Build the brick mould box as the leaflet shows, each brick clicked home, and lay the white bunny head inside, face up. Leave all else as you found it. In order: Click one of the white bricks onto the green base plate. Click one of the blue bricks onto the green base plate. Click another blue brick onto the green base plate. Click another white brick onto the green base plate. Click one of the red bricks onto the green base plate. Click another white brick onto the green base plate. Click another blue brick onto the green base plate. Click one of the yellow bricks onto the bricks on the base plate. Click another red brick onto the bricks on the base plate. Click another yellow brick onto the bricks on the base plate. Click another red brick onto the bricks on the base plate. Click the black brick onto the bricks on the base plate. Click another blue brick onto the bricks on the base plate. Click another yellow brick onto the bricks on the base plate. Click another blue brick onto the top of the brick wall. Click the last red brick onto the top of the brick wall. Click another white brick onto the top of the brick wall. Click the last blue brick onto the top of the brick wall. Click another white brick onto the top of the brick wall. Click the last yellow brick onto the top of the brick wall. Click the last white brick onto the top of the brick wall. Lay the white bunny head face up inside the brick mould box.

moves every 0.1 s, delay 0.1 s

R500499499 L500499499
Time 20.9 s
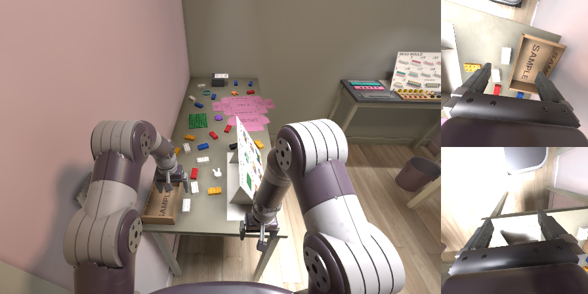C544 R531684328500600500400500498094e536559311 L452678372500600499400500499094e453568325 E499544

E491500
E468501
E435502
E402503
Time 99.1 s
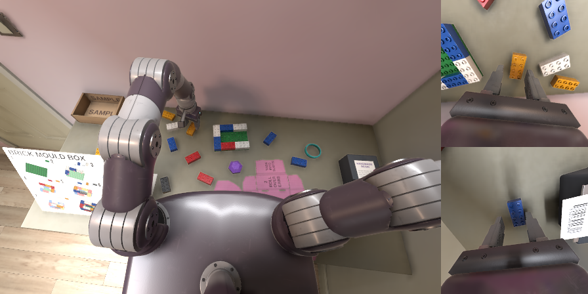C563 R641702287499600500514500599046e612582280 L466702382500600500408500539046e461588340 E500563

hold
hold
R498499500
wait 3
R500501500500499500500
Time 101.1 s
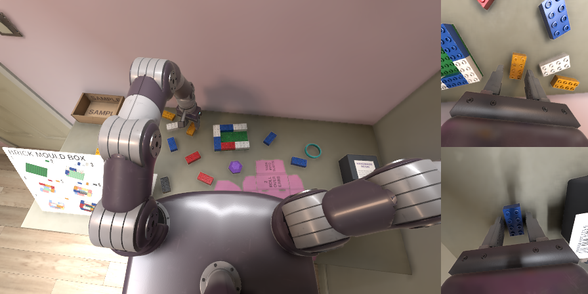C563 R641711289500600500509500600046e614589282 L466702382500600500408500539046e461588340 E500563

hold
hold
R499499499500500500469
hold
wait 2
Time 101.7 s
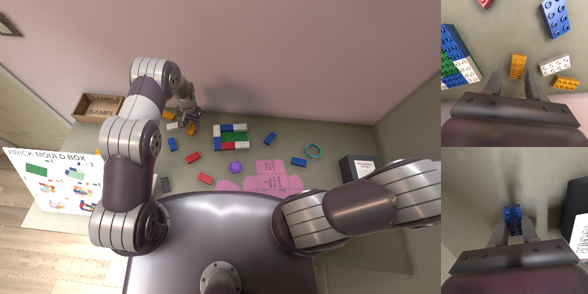C563 R641711289500600500509500600030e614589282 L466702382500600500408500539046e461588340 E500563

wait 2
R499490499
R499480500
R497469501500499500500
R492463504500497500500
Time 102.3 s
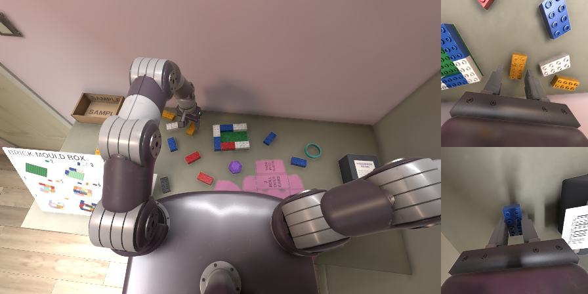C563 R641705289500600500509500600030e613586282 L466702382500600500408500539046e461588340 E500563

R482462512500493500500
R471466520500488501500
R462478526500484501500
R457490530501481501500
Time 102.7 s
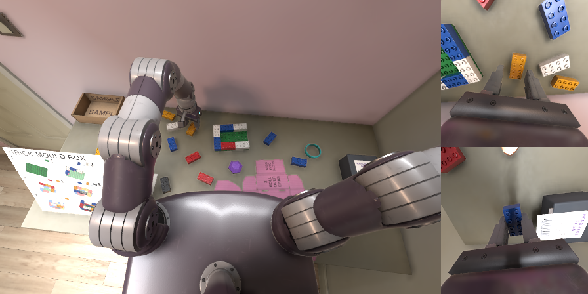C563 R630690298501600499492501600030e602569287 L466702382500600500408500539046e461588340 E500563

R456496531501481501500
R455499531500481501500
R455499531500481501500
R455499530501481501500
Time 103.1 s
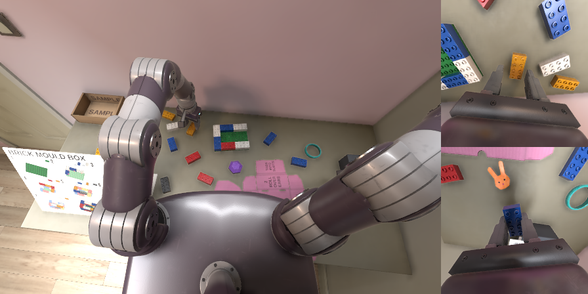C563 R613689310501600499468501595030e595566295 L466702382500600500408500539046e461588340 E500563

R455500530501481501500
R455500531501481500500
R455499531501481500500
R455499532501480501500
